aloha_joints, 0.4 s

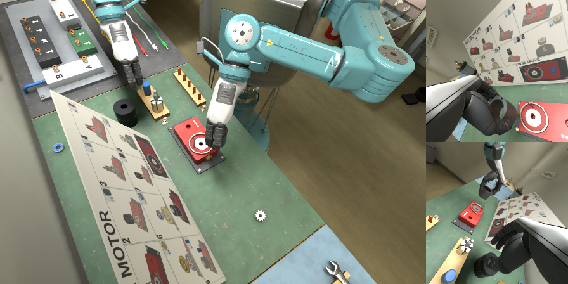R joints 100 61 -78 117 87 -64 13, 496 -193 144, 1 0 -100, 71 71 0, 26, tips 15 26 124, 24 68 125, 7 67 125. L joints 104 23 -85 105 57 -97 90, 547 67 129, 0 0 -100, -98 -21 0, 45, tips 16 -16 124, 21 -76 125, 4 -76 125. Torso joints 240. Base. Camera 879 171 621, -52 -17 -84, -42 91 8
[1.811, 0.394, -1.481, 1.825, 0.995, -1.692, 1.570, 0.46, 0.016, -0.016, 0.124, 0.021, -0.076, 0.125, 0.004, -0.076, 0.125, 1.752, 1.063, -1.354, 2.047, 1.523, -1.125, 0.223, 0.28, 0.015, 0.026, 0.124, 0.024, 0.068, 0.125, 0.007, 0.067, 0.125, 0.240, 0.000, 0.000, 0.000]

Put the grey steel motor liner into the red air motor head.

[1.915, 0.155, -1.615, 1.630, 1.142, -1.826, 1.976, 0.31, 0.017, -0.043, 0.118, 0.020, -0.058, 0.122, 0.004, -0.067, 0.123, 1.753, 1.063, -1.354, 2.048, 1.524, -1.125, 0.223, 0.28, 0.015, 0.026, 0.125, 0.024, 0.068, 0.125, 0.007, 0.067, 0.125, 0.240, 0.000, 0.000, 0.000]
